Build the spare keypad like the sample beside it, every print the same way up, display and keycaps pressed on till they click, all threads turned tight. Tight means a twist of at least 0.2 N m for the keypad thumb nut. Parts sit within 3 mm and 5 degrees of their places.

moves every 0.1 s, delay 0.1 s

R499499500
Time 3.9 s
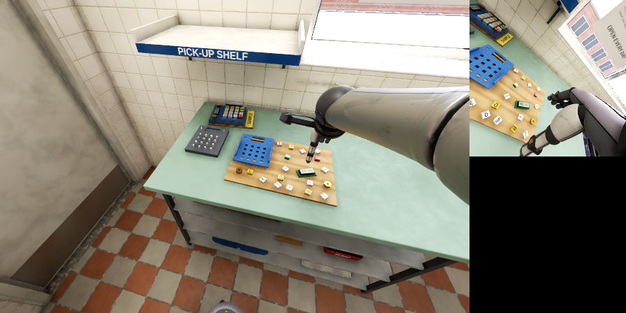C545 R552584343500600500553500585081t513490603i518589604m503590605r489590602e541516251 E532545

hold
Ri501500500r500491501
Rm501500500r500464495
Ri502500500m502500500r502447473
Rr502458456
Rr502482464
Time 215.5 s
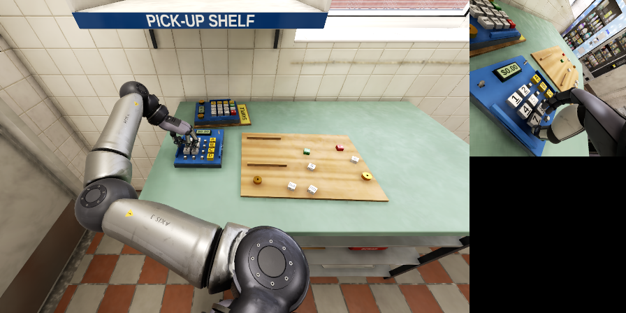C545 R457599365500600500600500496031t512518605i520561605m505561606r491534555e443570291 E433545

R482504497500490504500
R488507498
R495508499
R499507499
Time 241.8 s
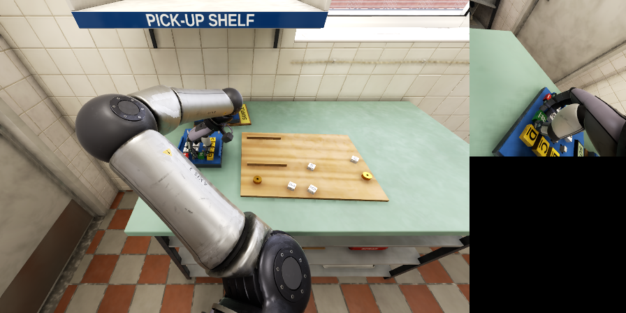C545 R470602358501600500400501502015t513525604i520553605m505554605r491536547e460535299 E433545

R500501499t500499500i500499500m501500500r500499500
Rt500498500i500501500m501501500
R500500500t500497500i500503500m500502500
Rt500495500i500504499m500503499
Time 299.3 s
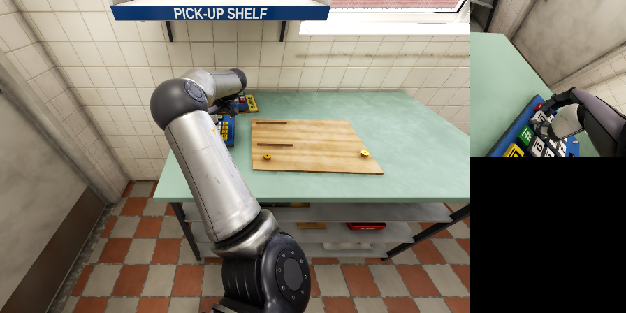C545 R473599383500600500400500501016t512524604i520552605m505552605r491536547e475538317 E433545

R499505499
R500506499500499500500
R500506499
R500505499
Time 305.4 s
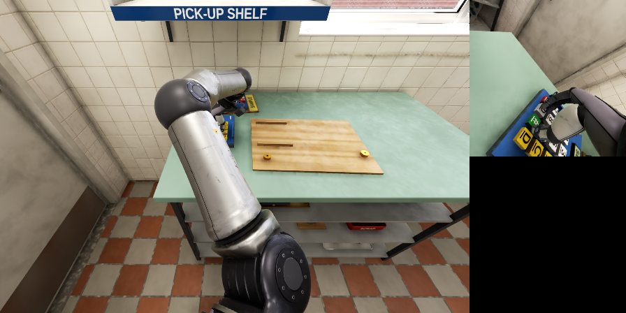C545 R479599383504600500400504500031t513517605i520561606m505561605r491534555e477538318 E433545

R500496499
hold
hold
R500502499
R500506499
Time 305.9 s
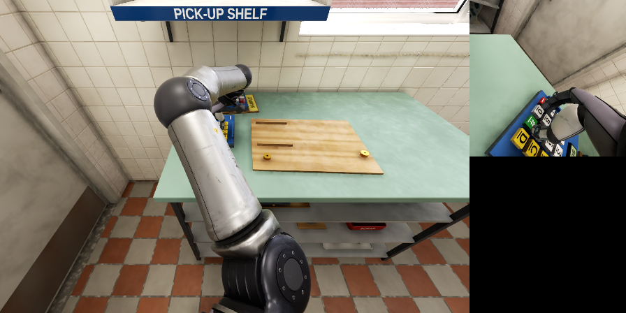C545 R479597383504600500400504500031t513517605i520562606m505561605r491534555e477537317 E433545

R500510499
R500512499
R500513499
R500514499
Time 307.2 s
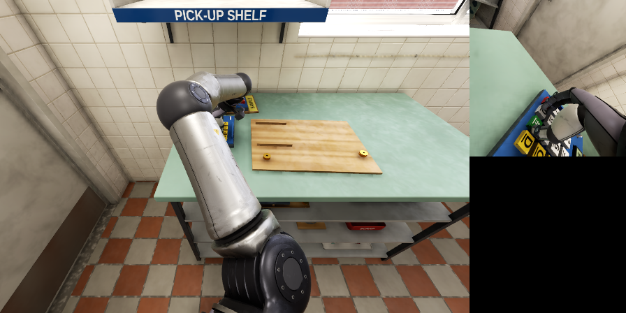C544 R478602384501600502400501500029t513517605i520559604m505559604r491534555e477540321 E433545

R503516501i501506502
R503510501m501506503
R503504500499502496500i501507502
R502503499499508497500m501506503
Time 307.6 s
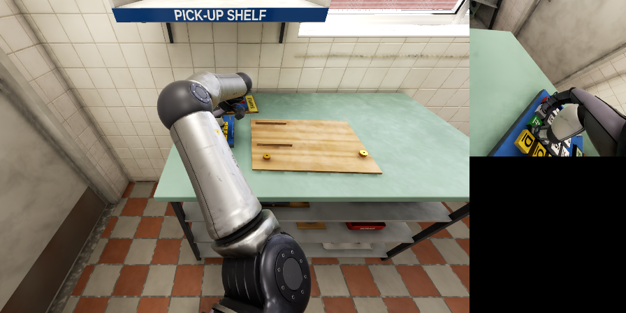C545 R478601384501600501400501500031t513517605i520560605m505561605r491534555e477539320 E433545

R501503498499515497500
R500503497499518498500
R499502496499517498500
R499494497499512498500m500502501e490497490
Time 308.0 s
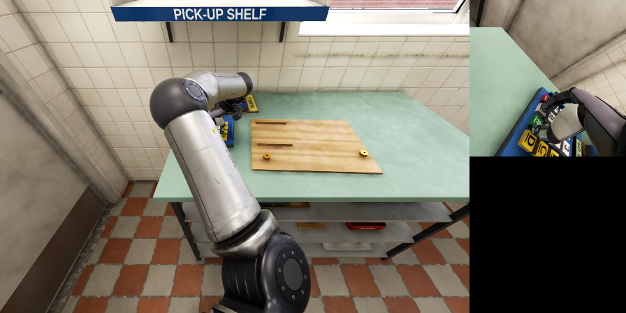C545 R479601383503600500401502514032t513517605i520562606m506563606r491534555e475537317 E433545

R499486498i500504500e493496492
R499485499i500501500m500501501
R500487498i499497499m500498499
R501493498500501500500i499496499m500497498
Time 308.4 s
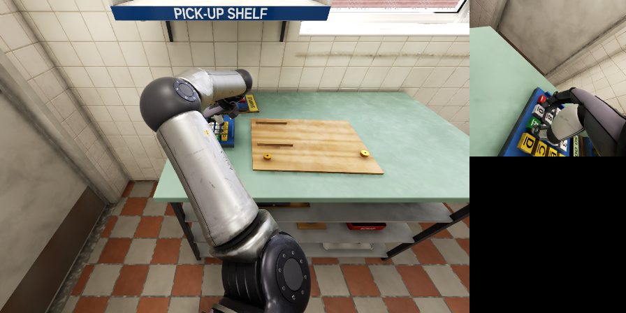C545 R479598382504600499402504521035t513517605i520565606m506565607r491534555e473536314 E433545

R500497499
hold
Rm500499500
R500498499
R500494499
R500489499
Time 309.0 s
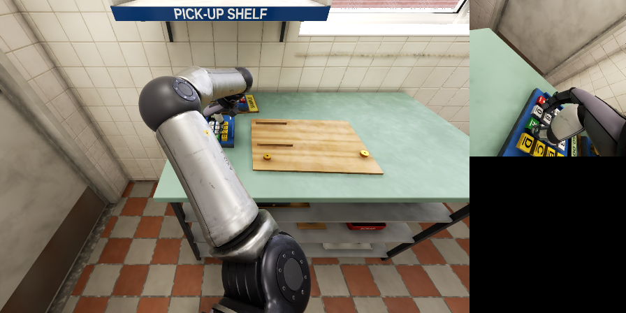C545 R479597382504600499403504522031t513517605i520562605m506561605r491534555e473535313 E433545

R500485499
R500485499
R500489499
hold
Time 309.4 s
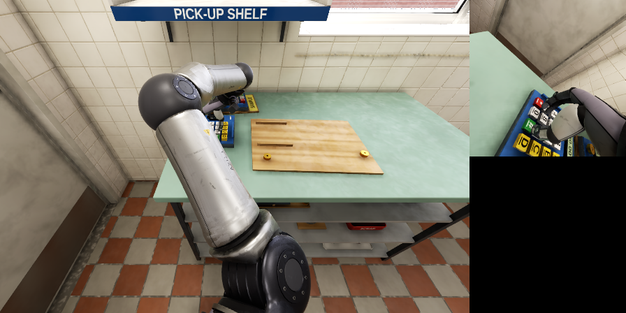C545 R479593382504600499403504522031t513517605i520562605m506561605r491534555e474534312 E433545

hold
hold
hold
B502497500
R500499499 B509488500
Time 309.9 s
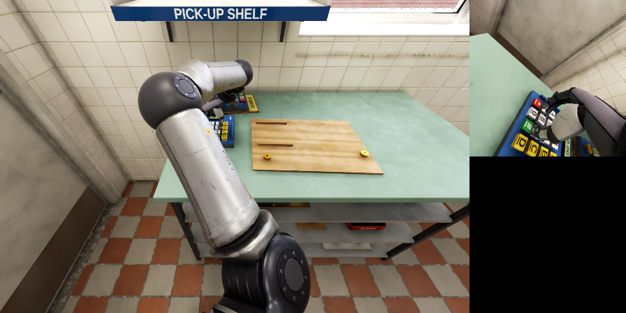C545 R479592382504600499403504522031t513517605i520562605m506561605r491534555e474534312 E433545

B519475500
B528464499
B534457499
B536454499
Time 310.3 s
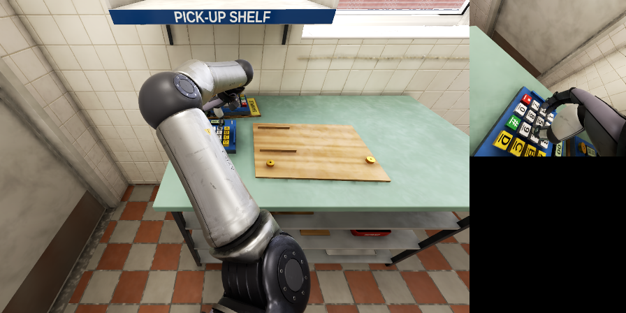C545 R479592382504600499403504522031t513517605i520562605m506561605r491534555e474534313 E433545

B535456499
B530462499
B522472500
B512484500
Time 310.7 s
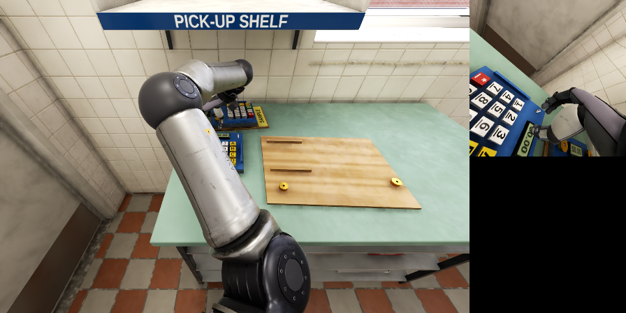C545 R479592381504600499403504522031t513517605i520562605m506561605r491534555e474533313 E433545

hold
hold
hold
hold
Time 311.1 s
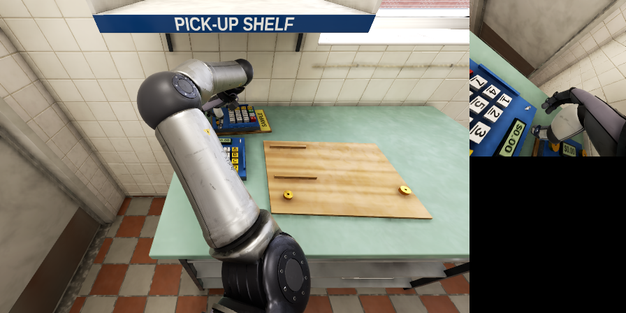C545 R479592381504600499403504522031t513517605i520562605m506561605r491534555e474533312 E433545

hold
hold
hold
R507499492t500497500i500503500m500504500
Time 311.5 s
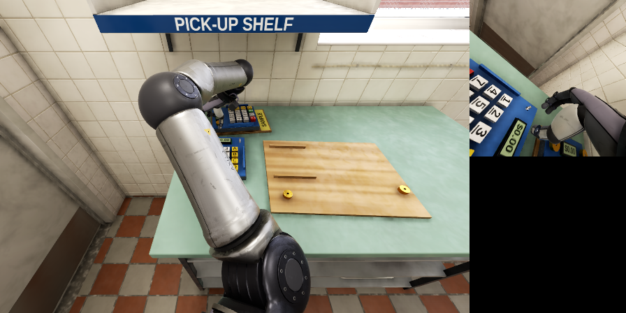C545 R479592382504600499403504522031t513517605i520562605m506561605r491534555e474534312 E433545

R515500484
R527500471500501500500t500497500
R537500460500502501500e501485485
R547500449500503501500e503482482
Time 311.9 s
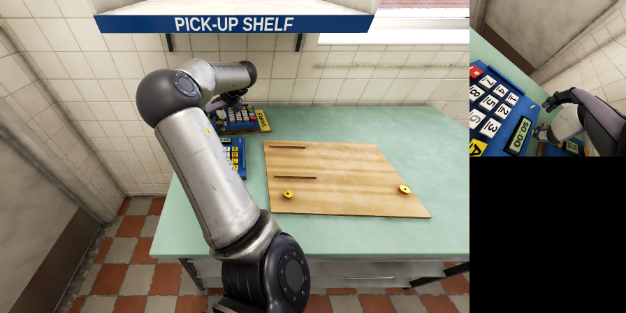C545 R482592378504600499403504522037t513515605i520564605m506565605r491534555e474532311 E433545

R554501441500503501500e506481483
R558501437500503501500e510480484
R560501434500503501500e515481488
R561501434500503501500e519483491
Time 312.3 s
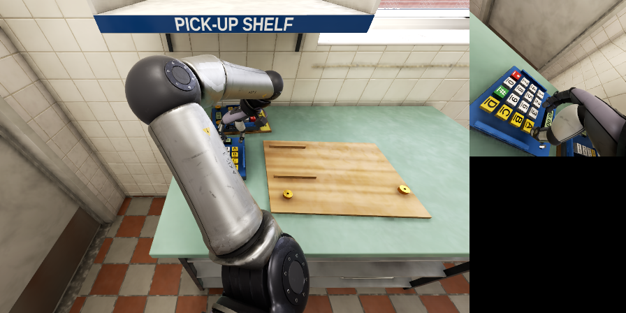C545 R500593360502600499403502526038t513514605i520565605m506565605r491534555e477524304 E433545

R561501433500503501500e524484495
R561502434500503501500e529485499
R559503435500503501500e533487503
R554507440500503501500e536490506
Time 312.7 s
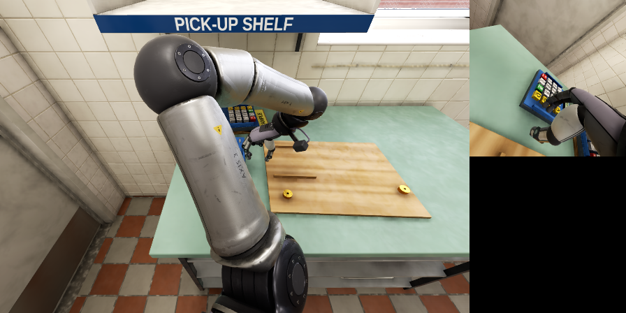C545 R519593340501600500404501529038t513514605i520565605m506565605r491534555e485519303 E433545

R546511448e536493509
R533516463499502500500e531497510
R521518477e523501511
R510515488
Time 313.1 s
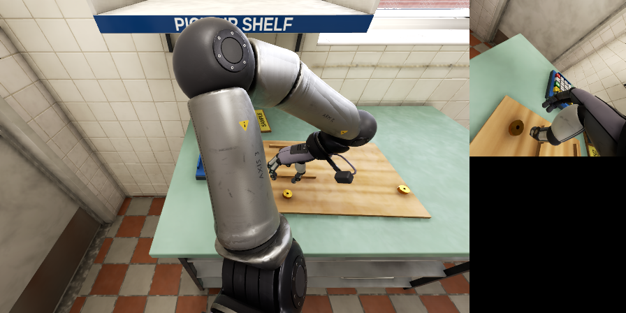C545 R533597325500600501405499532038t513514605i520565605m506565605r491534555e495518306 E433545

hold
hold
hold
hold
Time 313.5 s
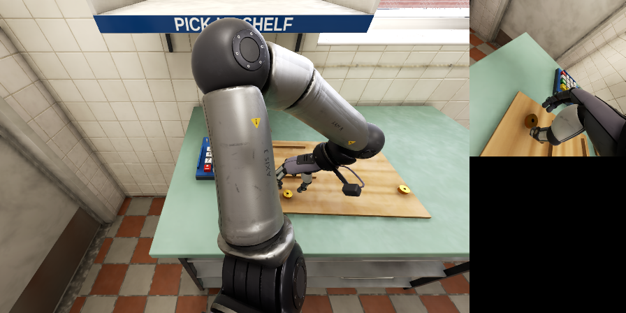C545 R535600323500600500405500532038t513514605i520565605m506565605r491534555e496518307 E433545

hold
R500508500
R500516499
R499522499
R499523499
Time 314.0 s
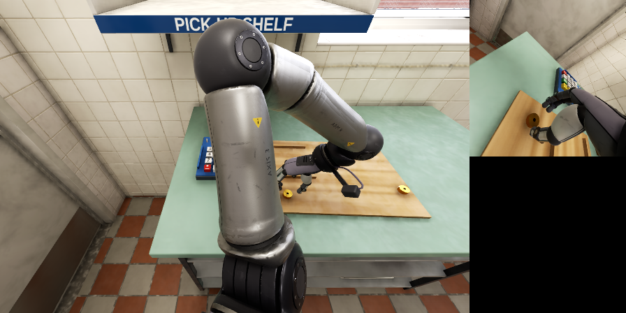C545 R535602323500600500405500532038t513514605i520565605m506565605r491534555e497518308 E433545

R499516500
R499509499
hold
hold
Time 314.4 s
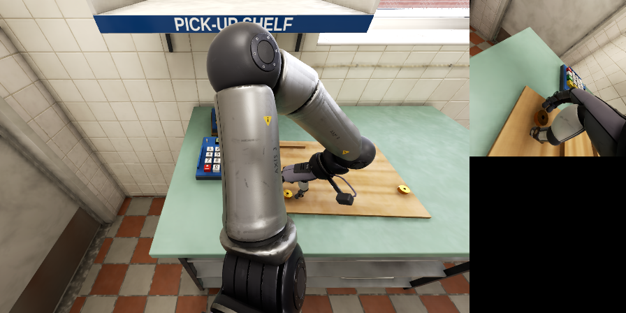C545 R535608323500600500405500532038t513514605i520565605m506565605r491534555e500519310 E433545

hold
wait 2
Rt500506500i500491500m500492500
Ri500489500m500489500
Rt500506500i500494500m500495500
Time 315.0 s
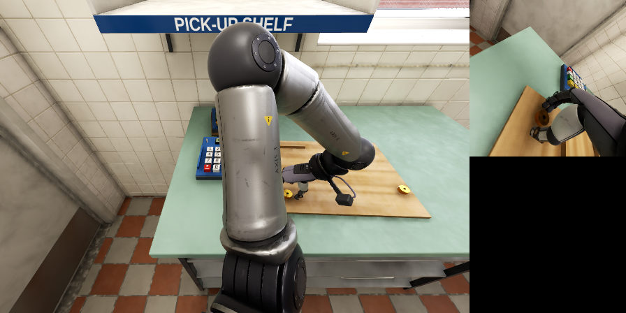C545 R535608323500600500405500532035t513515605i520563606m506563605r491534555e501519310 E433545

Rt500505500i500496500m499495500
Rt500504500
Rt500502499i500498499m500498499
Rt501510497i500495498m500496498r500500499
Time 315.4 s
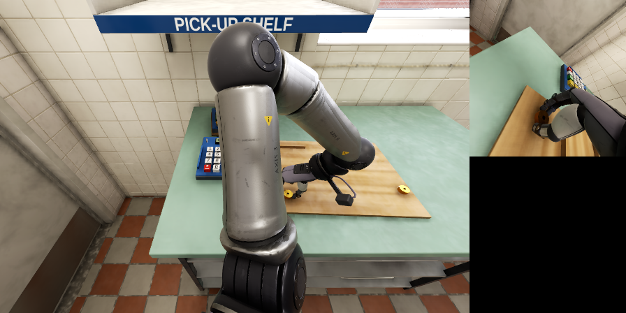C545 R535608323500600500405500532021t513521605i520555606m505555606r491534555e501519310 E433545

Rt501517495i499491497m500493497r500500497
R499494500t502519494i499491497m500492497
R499485500i498490497m500491496e492498496
R495472504501497500500i498489497r500500498e484496491
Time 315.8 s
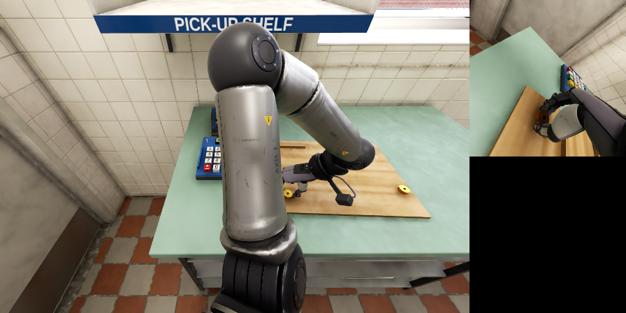C545 R535608323500600500405500532018t513523604i520554605m505555605r491534553e500519310 E433545

R487461510500492500500m499491497r500500498e475495485
R473459522500487500500t502518494r500500498e469496482
R458467536500483500500e465500484
R445478548500481500500t502517495i499490497m500492497r500501498e466504489
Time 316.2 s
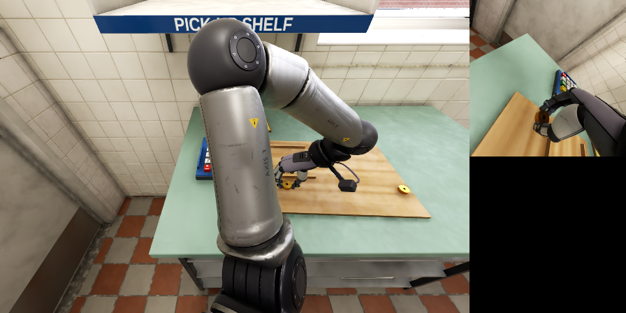C545 R532598326500600500404500526018t513523604i520554605m505554605r491534550e494518306 E433545

R438488555500480500500e470509496
R434495558500479500500t502515495i499491497m500493497r500501498e475511502
R433498558500479501500t501515496e481514508
R432499559501478501500t501514496i498492497m500494497r500501499e485516513
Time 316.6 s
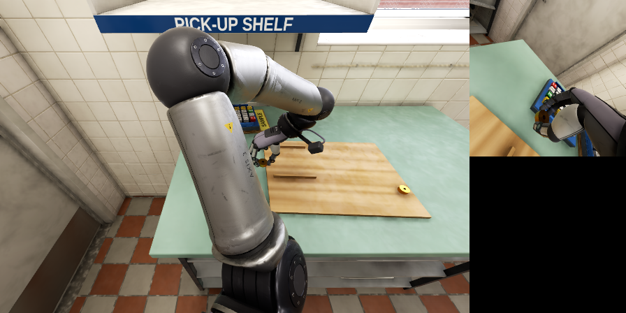C545 R515592342501600500400501506018t513523604i521553605m505554605r491535548e484520303 E433545

R432500559501479501500i498493498m500494498r500501499e489519518
R432500559501479501500t501514496e493522523
R432501558501479501500t502516496i498492498e497527528
R436503555501480501500e501530531
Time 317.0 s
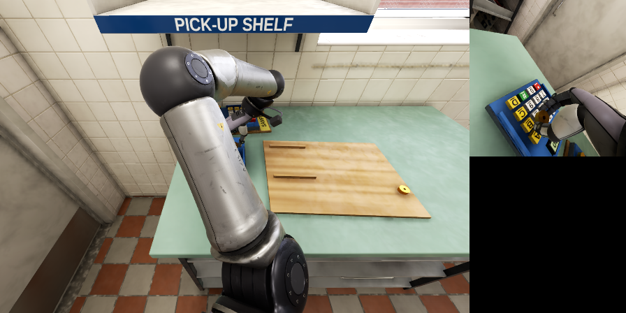C545 R492593362501600499402501480018t513523604i520554605m505554605r491536547e479527310 E433545

R443507549501482501500t501514496m500493497e503533533
R456511539501486501500e504532530
R471516526501491501500t501512497i499492498m500494498
R484516514t501511497m500495498
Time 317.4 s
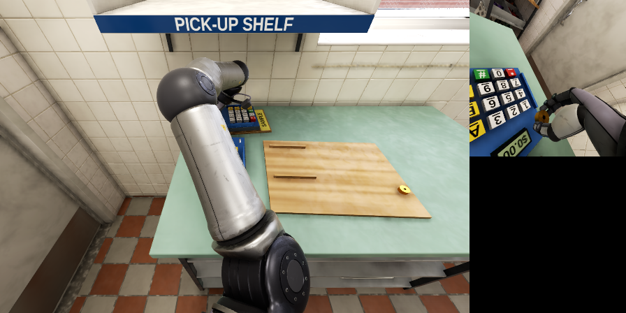C545 R476594375501600500407501463018t513523604i520554606m505554605r491536547e480535317 E433545

R493511506i499493498
Rt501510497m500496498
Rt500506498i499495498m500498499
hold
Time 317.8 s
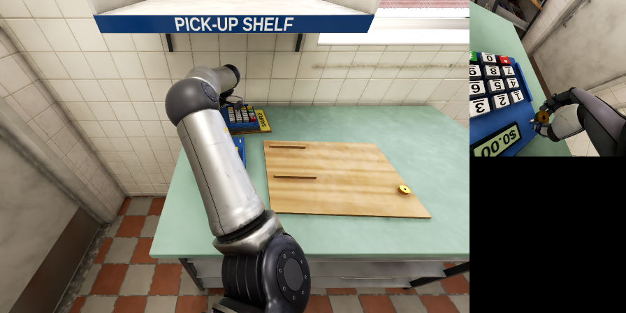C545 R472598379500600500409500459019t513523604i520554606m505554605r491536547e480539320 E433545

Rt501509498m500497499
Rt501513497i499494498m500495498
Rt502514496i499493498
hold
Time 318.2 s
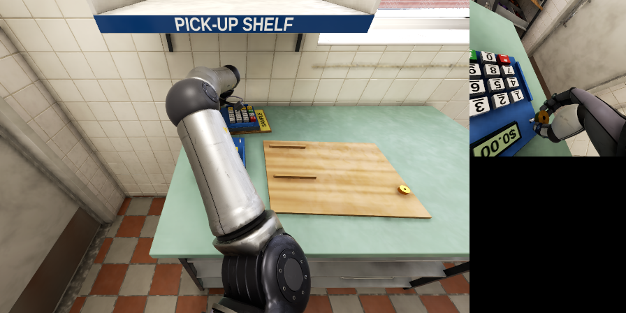C545 R472599379500600500409500459019t512523604i520554605m505554605r491536547e480539321 E433545

R501499498
hold
hold
hold
R500502498
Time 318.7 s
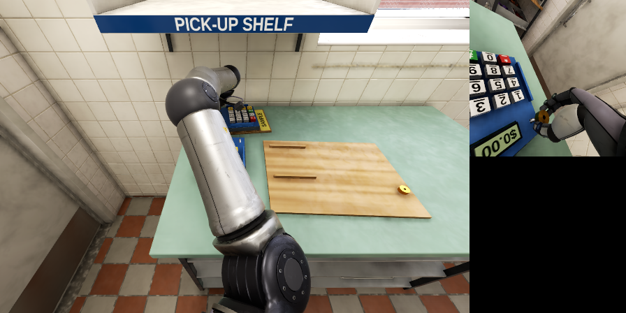C545 R472599379500600500409500459018t513523604i520554605m505554605r491536547e480539320 E433545

R500504497
R500506497
R500506498
R500507499
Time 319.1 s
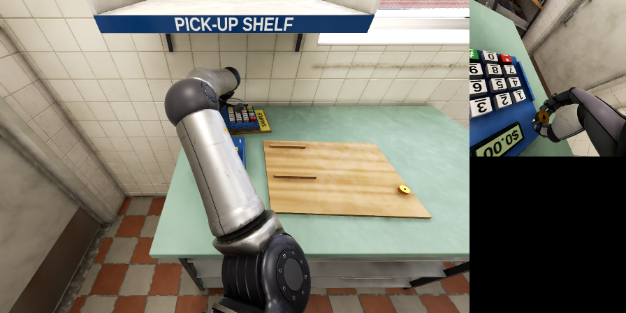C545 R472600379500600500409500460018t513523604i520554605m505554605r491536547e480539320 E433545

R500507499
R500507499
R499505499
R500503499t501512497i499492498
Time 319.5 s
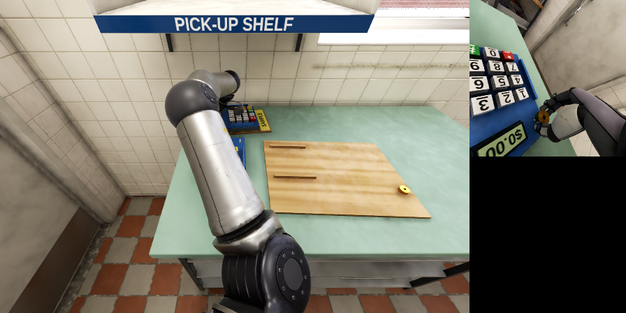C545 R472603379500600500409500459018t513523604i520554605m505554605r491536547e479540321 E433545

hold
R500500499
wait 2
R500500499500502500500
R500500499500504500500
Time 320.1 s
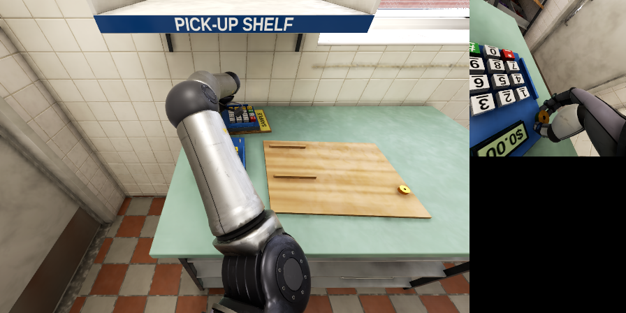C545 R472603379500600500409500459018t513523604i520553605m505554605r491536547e479540321 E433545

R500499499500509500500t501511497i499493498m501496499
R500499499500514500500
R500499499500520500500e493493491
R500500499500525500500t501510498
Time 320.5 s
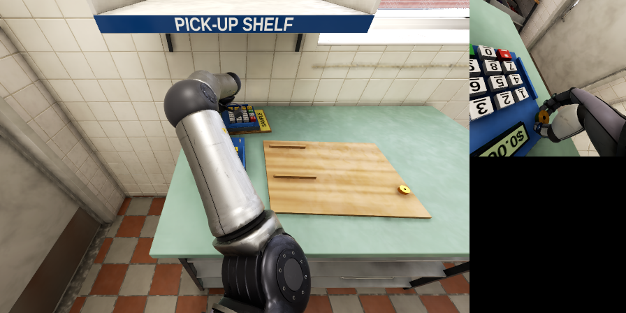C545 R472603379500600500406500466019t512523604i520553605m506554605r491536547e479539320 E433545

R500500499500531500500t502510498
R500500499500536500500t503511497e485489481
R500499499500542500500
R500499499500546500500
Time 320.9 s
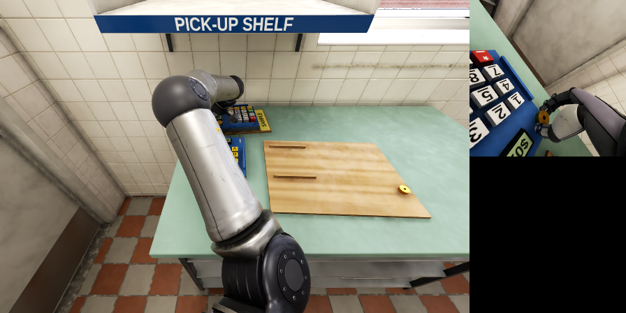C545 R472603379500600500400500501019t511522604i520553605m506555605r491536547e475535314 E433545

R501499499501550500500t504513497i498493498m499494498e474492469
R501500499501552500500t505514497i498492498
R501500499500553500500t505514496i498492497
R501500499500554500500t504515496i499491497e466506465
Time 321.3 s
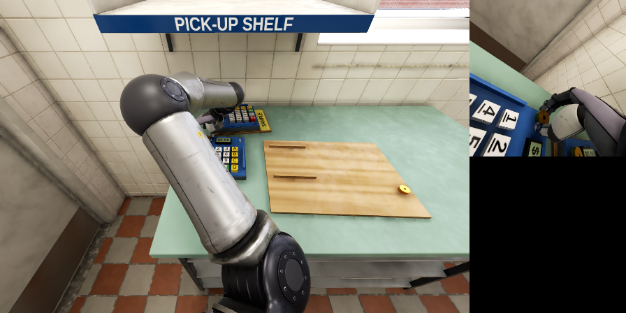C545 R472603379500600500414500551018t512523604i520554605m505554605r491536547e467533304 E433545

R501500499500554500500t504514496
R500500498500554500500
R500500498500554500500e465522466
R500500498500554500500
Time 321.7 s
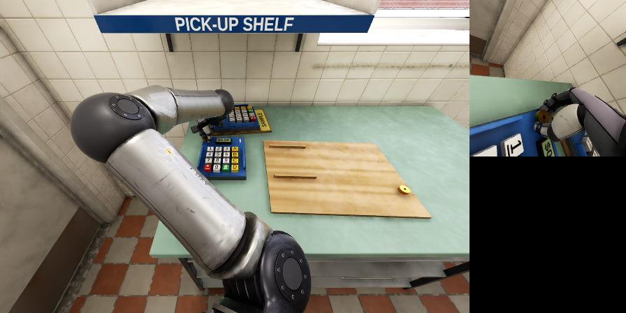C545 R472603379500600500450500586018t512523604i520554605m505555605r491536547e459535296 E433545

R500500499501554500500e467537473
R500500499501554500500
R500500499501554499500e472552485
R500500499500555499500
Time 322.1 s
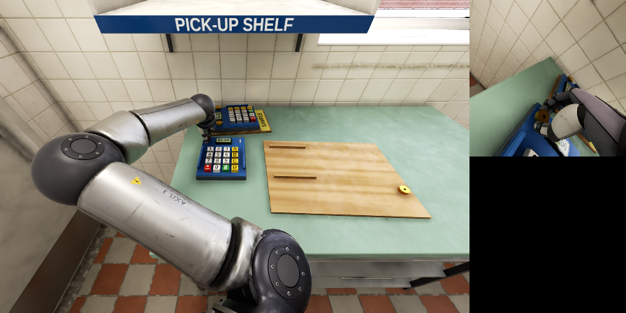C545 R472603379499600500512500599018t513524604i520554605m505554605r491536547e447548286 E433545

R500500499500555499500
R500500499500555500500e491547510
R500500499501554499500
R500500499501553499500
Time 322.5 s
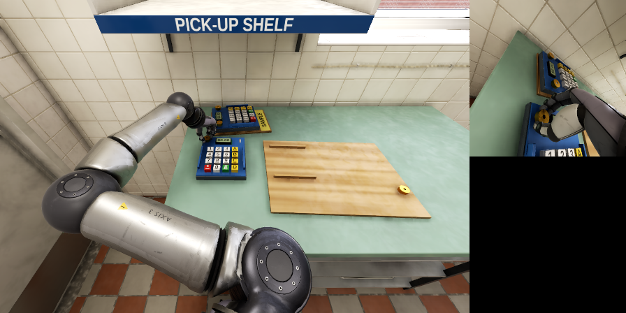C545 R472604379499600499558501581018t513524604i520554605m505554605r491536547e443560286 E433545

R500500499500549499500
R500500499500545500500
R500500499500539500500e511512529
R500500499500534500500
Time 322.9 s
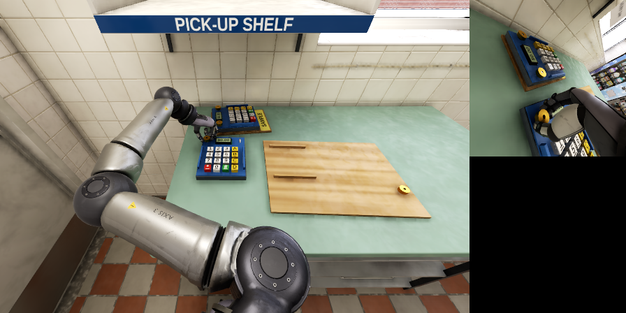C545 R472603379500600500591500541018t513524604i520554605m505554605r491536547e444567294 E433545

R500500499500527500500
R500500499500522500500
R500500499500514500500
Rt502513496i498489496
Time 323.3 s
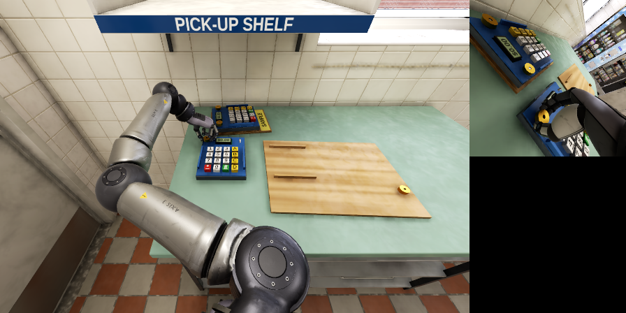C545 R472603379500600500600500509018t513524604i520554605m505554605r491536547e447569301 E433545

hold
hold
hold
R500500499500498500500t502511497i498493498m500496498
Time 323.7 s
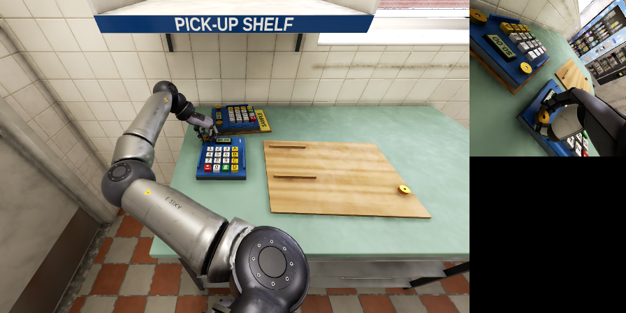C545 R472604379500600500600500502018t513523604i520554605m505554605r491536547e448569302 E433545

R500500499500495500500t501504499i499497499m500499499
R500499498500489500500t500499500i500501500m500501500
R500499498500483500500t500498500i501502500m500502500
R500499499500476500500t500497500i500503500m500503500
